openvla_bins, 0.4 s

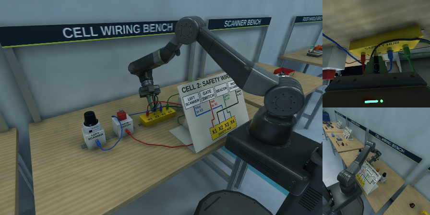R -40 1 946, 26 94 -20, 92 -18 35, 13. Base. Camera 553, 2 -86 -51

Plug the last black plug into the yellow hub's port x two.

128 134 131 128 128 128 0 128 128 128
